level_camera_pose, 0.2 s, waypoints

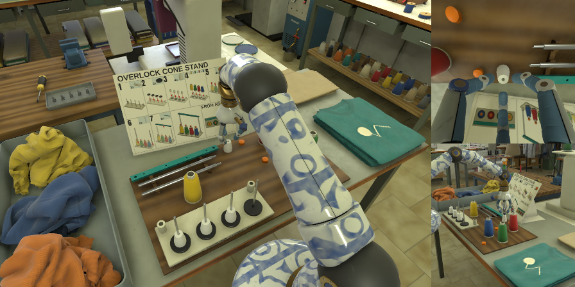R 41 652 705, 0 100 -1, -100 0 4, 36, tips 0 -26 146, 22 13 146, -22 13 146. Base. Camera 732, -1 70 72, 100 1 0
R510663426500600499400500504036t500500500i500500500m500500500 B500500500

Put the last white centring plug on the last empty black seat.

R510669426500600499400500505036i499500500 B501500500
